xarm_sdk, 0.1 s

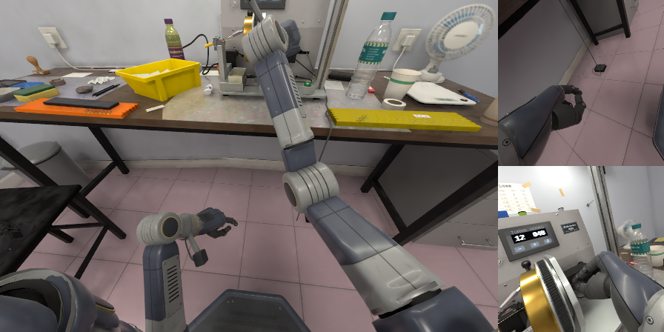R 745 -7 914, 86 28 -42, 45 -80 40, 0, tips 15 42 125, 24 48 125, 7 48 126, -10 42 57, -22 41 52. L 357 132 439, 4 -3 -100, -78 62 -5, 0, tips 33 -78 94, 29 -109 122, 5 -41 64, -9 -38 59, -22 -38 54. Base. Head 6 43. Camera 115 9 990, 73 7 -68, 10 -100 0
right.set_servo_cartesian([745.4, -7.0, 914.0, 136.2, -54.5, 67.7])
right.set_gripper_position(0)
right.move_thumb(15.5, 42.1, 124.7)
right.move_index(23.8, 48.0, 124.9)
right.move_middle(7.0, 47.8, 125.9)
right.move_ring(-10.2, 42.5, 57.5)
right.move_little(-21.7, 41.4, 52.2)
left.set_servo_cartesian([357.0, 132.4, 438.6, -176.9, -0.1, -128.3])
left.set_gripper_position(0)
left.move_thumb(32.8, -78.0, 94.3)
left.move_index(29.1, -109.5, 121.7)
left.move_middle(5.3, -40.7, 64.2)
left.move_ring(-9.5, -37.8, 59.2)
left.move_little(-21.8, -38.0, 54.4)
base.move(0.0, 0.0, 0.0)
head.move(5.6, 42.9)

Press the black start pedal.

right.set_servo_cartesian([745.4, -7.7, 914.5, 136.1, -54.6, 67.8])
right.move_thumb(16.0, 51.2, 121.6)
right.move_index(22.5, 44.1, 123.4)
right.move_middle(6.2, 43.7, 124.1)
right.move_ring(-10.6, 42.0, 57.1)
right.move_little(-21.3, 41.4, 52.1)
left.set_servo_cartesian([357.5, 132.4, 430.3, -177.0, -0.1, -128.3])
left.move_thumb(32.8, -77.9, 94.3)
left.move_index(29.1, -109.4, 121.7)
left.move_middle(5.3, -40.7, 64.1)
left.move_ring(-9.4, -37.0, 59.8)
left.move_little(-22.1, -37.5, 54.9)
